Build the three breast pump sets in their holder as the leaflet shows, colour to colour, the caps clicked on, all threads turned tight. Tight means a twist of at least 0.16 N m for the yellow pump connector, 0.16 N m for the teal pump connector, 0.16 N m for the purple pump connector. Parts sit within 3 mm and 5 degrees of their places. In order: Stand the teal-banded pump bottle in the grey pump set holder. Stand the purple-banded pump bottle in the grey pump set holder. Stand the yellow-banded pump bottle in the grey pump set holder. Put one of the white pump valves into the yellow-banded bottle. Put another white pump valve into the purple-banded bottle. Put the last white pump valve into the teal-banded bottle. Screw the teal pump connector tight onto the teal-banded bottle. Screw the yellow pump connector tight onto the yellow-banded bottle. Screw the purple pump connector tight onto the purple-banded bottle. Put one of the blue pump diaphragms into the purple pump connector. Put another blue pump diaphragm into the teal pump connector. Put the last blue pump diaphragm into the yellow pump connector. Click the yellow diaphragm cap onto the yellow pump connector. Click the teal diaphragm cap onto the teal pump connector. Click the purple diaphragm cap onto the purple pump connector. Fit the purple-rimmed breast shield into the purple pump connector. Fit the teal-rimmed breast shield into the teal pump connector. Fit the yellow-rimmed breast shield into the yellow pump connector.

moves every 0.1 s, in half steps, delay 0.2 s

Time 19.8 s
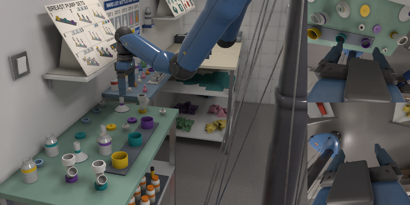C523 R577615706500600499529501596094e585572626 L468614566500600499529501596094e523572508

hold
hold
hold
hold
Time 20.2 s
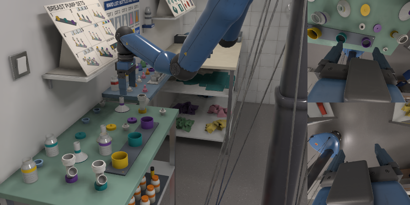C523 R578613703500600500529500596094e585572626 L468614563500600500529500596094e523572509

hold
hold
hold
hold
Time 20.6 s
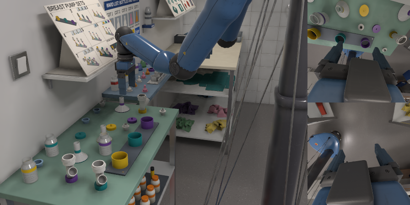C523 R578615705500600500529500596094e585572627 L468614565500600500529500596094e523572509

E508500
E532500
E565500
E595500
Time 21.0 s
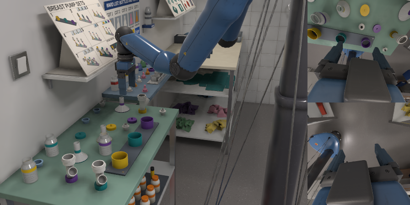C523 R578614704500600500529500596094e585572627 L468614564500600500529500596094e523572509

E610500
E606500
E583500
hold
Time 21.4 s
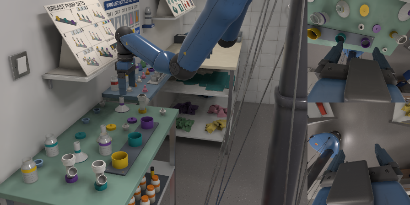C523 R578614705500600500529500596094e585572627 L468614564500600500529500596094e523572509

hold
hold
hold
hold
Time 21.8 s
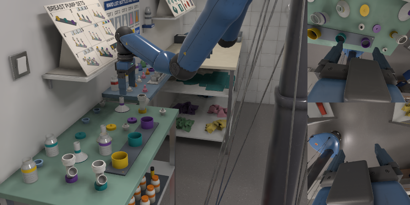C523 R578614705500600500529500596094e585572627 L468614564500600500529500596094e523572509

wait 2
R500502500 L500502500
R500512500e500512500 L500512500e500512500
R500528500e500530500 L500528500e500530500
R500542500e500542500 L500542500e500542500
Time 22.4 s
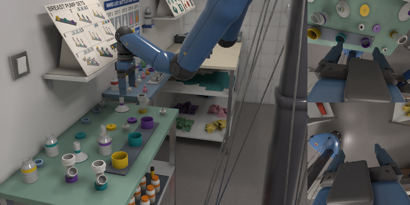C523 R578614705500600500529500596094e585572627 L468614564500600500529500596094e523572509

R500550500e500544498 L500550500e502544500
R500548500e500542498 L500548500e502542500
R500542500e500540500 L500542500e500540500
R500538498e500540500 L500538500e500540500
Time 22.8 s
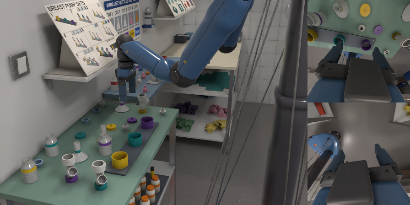C523 R578623705500600500529500596094e585580626 L468623564500600500529500596094e523580509

R502534498e500540500 L500534500e500540500
R502524500e500536502 L500522500e498536500
R500508500 L500508500
hold
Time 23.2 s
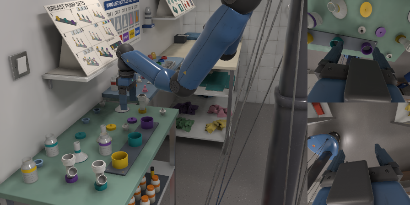C523 R578633704500600500529500596094e585589626 L468632564500600500529500596094e523589509

hold
hold
hold
L486500481502500508476
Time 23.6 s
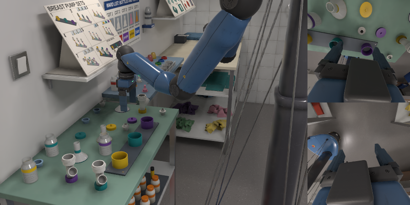C523 R578634705500600500529500596094e585591627 L468633564500600500529500596094e523591509

L467500458506500517500
L448502439508500527500
L438500427509500531500
L430500421508500529500
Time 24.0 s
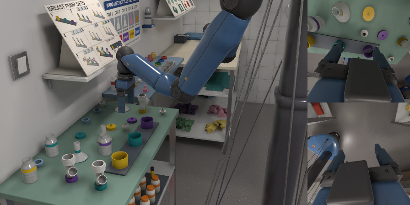C523 R578634705500600500529500596094e585591627 L464633560494600502529500596094e524594505

L426500424508500527500
L423504426505500523500
L420506429505500522500
L415506438505500522500
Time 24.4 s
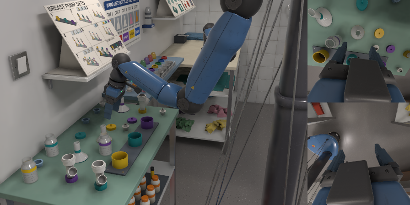C523 R578633704500600500529500596094e585591627 L449633544473596509530499596070e528599494

L411504445504500520500
L406498453503500516500
L402494462504500511500
L399492468504500511500
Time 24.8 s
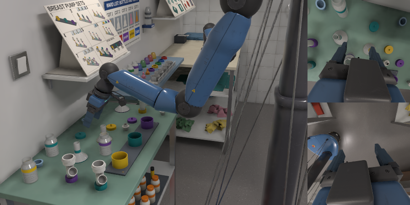C523 R578634705500600500529500596094e585591627 L430635530458590513530500595070e525599489

L400492472502500512500
L407496475502500512500
L418502479502500510500
L445512489
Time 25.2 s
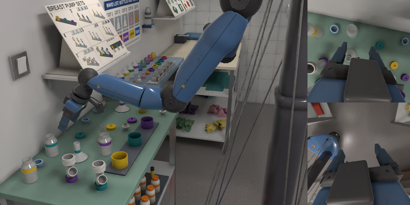C523 R578634704500600500529500596094e585591627 L408634522451586515530500595070e512592489

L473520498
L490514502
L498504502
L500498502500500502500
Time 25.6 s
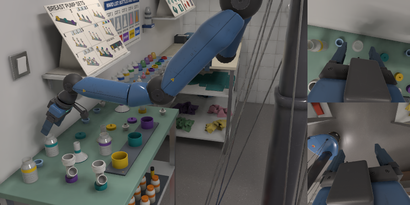C523 R578634704500600500529500596094e585591627 L395636519447583516530500595070e503586489

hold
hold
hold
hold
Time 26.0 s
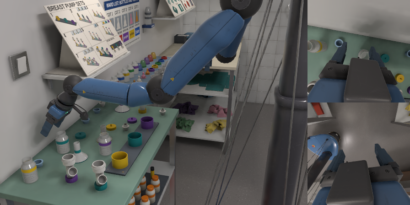C523 R578634705500600500529500596094e585591627 L394637520446583516530501595070e503586489

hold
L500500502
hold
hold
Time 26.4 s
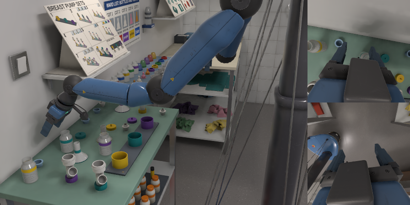C523 R578634704500600500529500596094e585591627 L394637520446583516530500595070e503586489

hold
L515492505500512500500
L535488513500526500500
L551496520502530500500
L554504525502528500500
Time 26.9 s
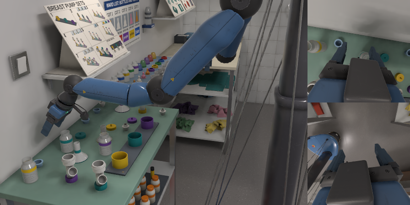C523 R578634705500600500529500596094e585591627 L395636520447583518533501594070e504587488

L545508521500520500500
L530510516500510500500
L514508509500504498500
hold
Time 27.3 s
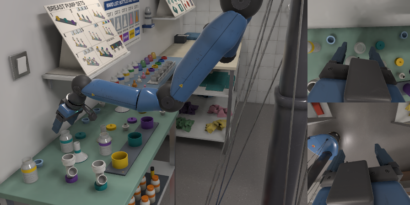C523 R578634704500600500529500596094e585591627 L406636525452583529551500586070e512592487

hold
hold
hold
hold
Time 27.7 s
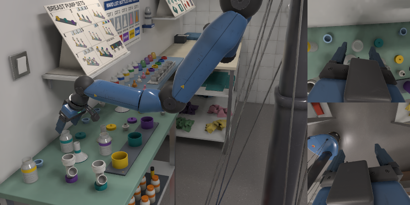C523 R578634705500600500529500596094e585591627 L408638526453583529553500585070e513593487

L498514500
L495530503
L491536504
L491534504
L493534504
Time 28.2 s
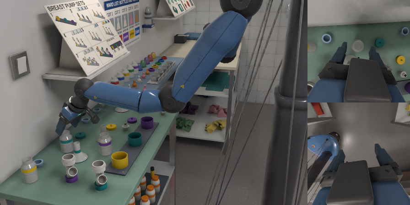C523 R578634704500600500529500596094e585591627 L408641526453583529553500585070e512593487

L493534504500500502472
L493530504
L495524503
L498512502
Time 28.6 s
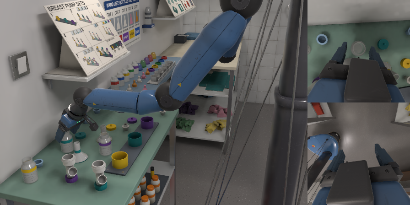C523 R578634704500600500529500596094e585591627 L406649527453583530553500585070e510591488

L500504500
hold
hold
hold
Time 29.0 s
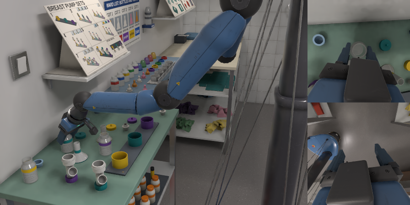C523 R578634704500600500529500596094e585591627 L405652528452583530553500585048e509590488

hold
L502476500
L506452501
L528436504
L552430505
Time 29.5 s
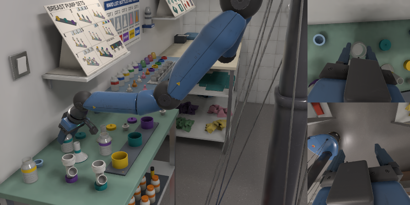C523 R578634705500600500529500596094e585591627 L405650528452583530553500585047e509591488

L575436508
L590446509
L596454510
L596458510
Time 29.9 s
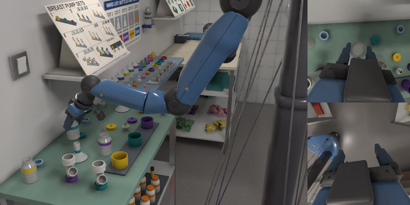C523 R578634704500600500529500596094e585591627 L416636529452583530553500585047e519597486

L597460512
L597464514
L599474514
L602488517
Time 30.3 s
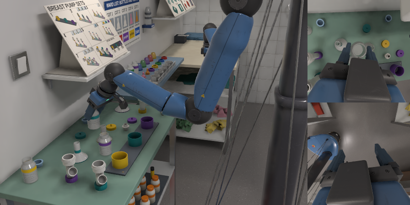C523 R578634704500600500529500596094e585591627 L437626530452583530553500585047e535603483

L598516520
L592542519
L581554515
L567554508
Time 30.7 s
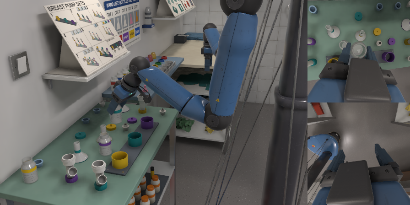C523 R578634705500600500529500596094e585591627 L459624534452583529553501585047e550606478

L542546503
L517536503
L504520501
L500506500
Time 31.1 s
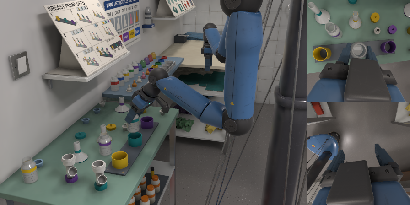C523 R578634704500600500529500596094e585591627 L474635536452583530553500585047e562606470

hold
hold
hold
L502510498500500498500
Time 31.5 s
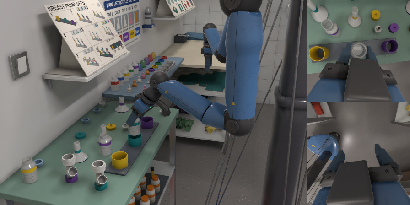C523 R578634705500600500529500596094e585591627 L474638536452583530553500585047e563606470

L502520498497500495500
L502528498
L500530500
L502532500
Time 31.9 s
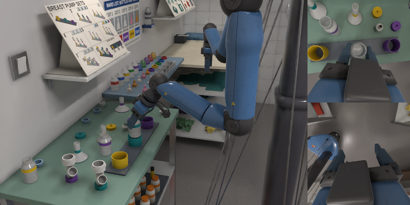C523 R578634704500600500529500596094e585591627 L474641535454584528553500585047e563606470

L504532499
L502528498
L502522498
hold
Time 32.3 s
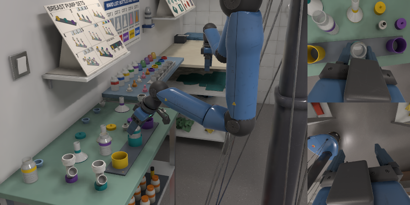C523 R578634705500600500529500596094e585591627 L474648536454584529553500585047e564606469

hold
hold
L502500500500500498523
hold
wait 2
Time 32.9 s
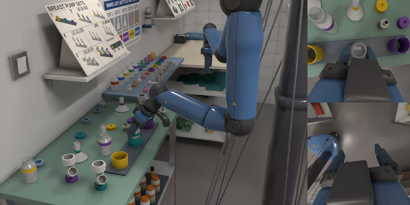C523 R578634705500600500529500596094e585591627 L474650535454584529553500585047e564606469

L502500500
hold
hold
hold
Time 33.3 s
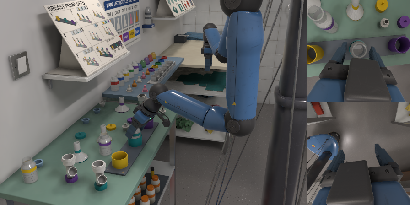C523 R578634704500600500529500596094e585591627 L475650535454584528553500585070e564606469

L500476500
L498454498
L489438494497500497500
L477432489494498489500
L454450475487494476500
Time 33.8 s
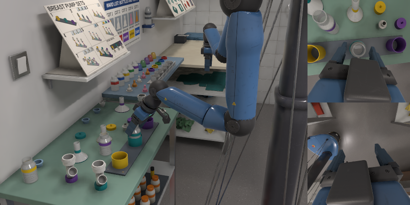C523 R578634704500600500529500596094e585591627 L474645535454584528553500585070e563606469

L433474463480490463500
L421492457479488458500
L419500454479490458500
L427506456480490461500
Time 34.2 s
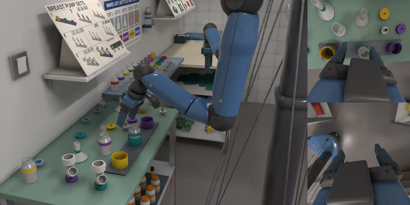C523 R578634704500600500529500596094e585591627 L465635530469593518549499587070e548606480

L441512463483490467500
L464518477490494480500
L486522491
L497516497498500500500
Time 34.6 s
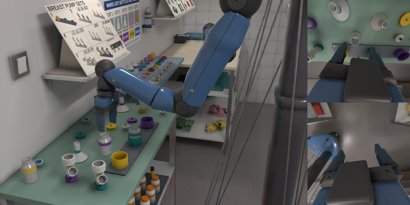C523 R578634705500600500529500596094e585591627 L449636521497600502542499591070e521597489

hold
hold
hold
hold
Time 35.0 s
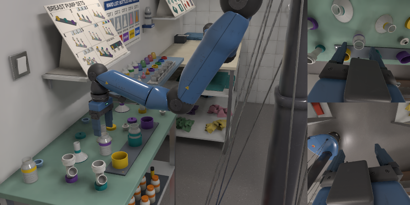C523 R578634704500600500529500596094e585591627 L447639520500600500542500591070e519596490

L500520500
L500540500
L502548500
L502546502500500500472
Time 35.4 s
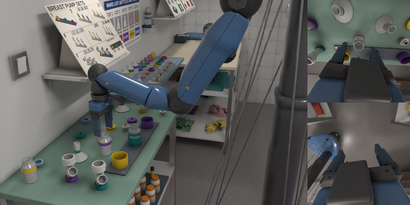C523 R578634704500600500529500596094e585591627 L447641520500600500542500591070e519596490

L500542502
L500534500
L500520500
hold
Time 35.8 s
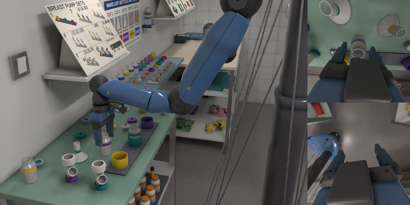C523 R578634704500600500529500596094e585591627 L447652520500600500542500591070e520597490

hold
hold
hold
L500500498500500500494
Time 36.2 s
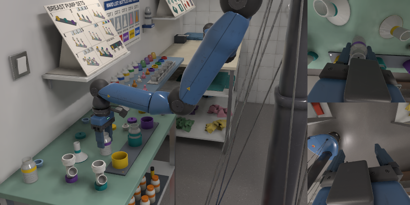C523 R578634704500600500529500596094e585591627 L447654520500600500542500591047e520597490

hold
hold
L502498500
hold
L500496500
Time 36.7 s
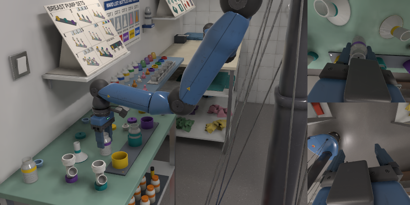C523 R578634704500600500529500596094e585591627 L447654520500600500542500591047e520597489

L500476502
L504454507
L515448534
L529452561
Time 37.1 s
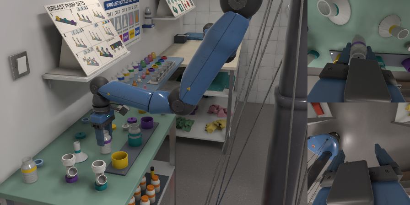C523 R578634704500600500529500596094e585591627 L447651521500600500542500591047e520597489

L542462581
L550474590
L552480589
L552478589
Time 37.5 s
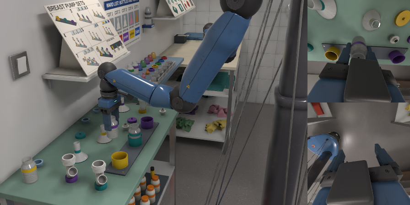C523 R578634704500600500529500596094e585591627 L454641535500600499542501591047e522596494

L555480586
L561484585
L570490577
L577494572
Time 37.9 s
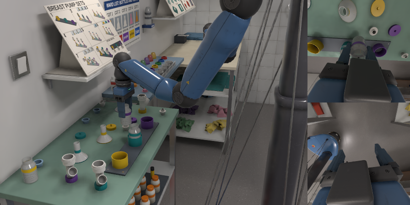C523 R578634704500600500529500596094e585591627 L467637554500600499542501591047e525595502

L573500566
L563504556
L540516534
L517526515
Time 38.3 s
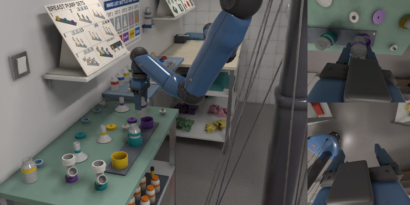C523 R578634705500600500529500596094e585591627 L483636570500600499542501591047e531595508

L505520503
hold
hold
hold
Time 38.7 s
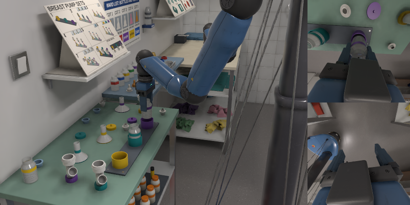C523 R578634704500600500529500596094e585591627 L487640573500600500542500591047e533595509

hold
L500510500
L500522500
L500528500
L502530500
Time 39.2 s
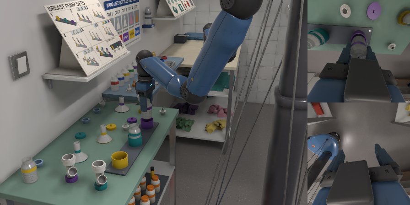C523 R578634705500600500529500596094e585591627 L487641573500600500542500591047e533595509

L502530500
L500530500
L500526500
L500520500
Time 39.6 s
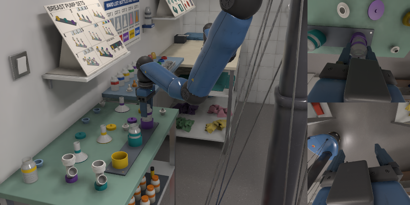C523 R578634704500600500529500596094e585591627 L487648573500600500542500591047e533596508

hold
L500502498
hold
hold
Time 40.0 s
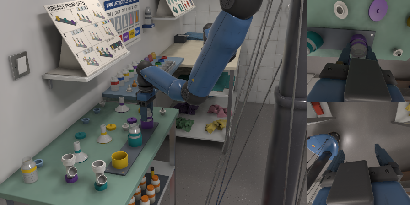C523 R578634705500600500529500596094e585591627 L487652573500600500542500591047e534596508

L500498500500500500523
hold
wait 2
L502500500
hold
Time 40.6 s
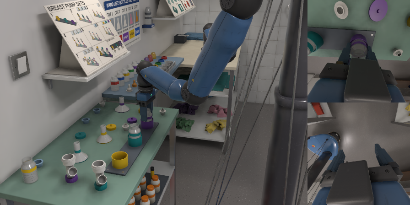C523 R578634705500600500529500596094e585591627 L487652573500600500542500591052e534596508

L500500500
hold
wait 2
L500476500
L500450498
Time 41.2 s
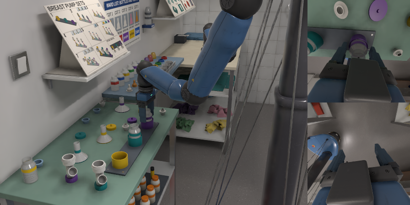C523 R578634705500600500529500596094e585591627 L487652573500600500542500591070e534596508

L492430490500498502500
L477422476501496504500
L454442455502490508500
L433470435501486514500
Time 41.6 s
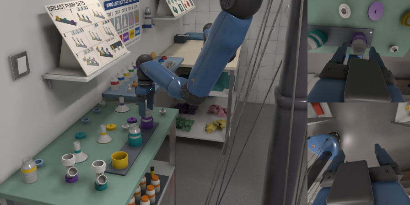C523 R578634705500600500529500596094e585591627 L487643572499600500541500591070e533596508

L425490424499484516500
L422496423499484515500
L422498423501486514500
L425498424501486514500
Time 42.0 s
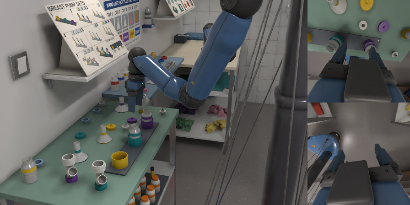C523 R578634705500600500529500596094e585591627 L473634560490600501532502595070e531597503

L425498424501486512500
L423498424501488512500
L423500424501486514500
L425498424501486514500
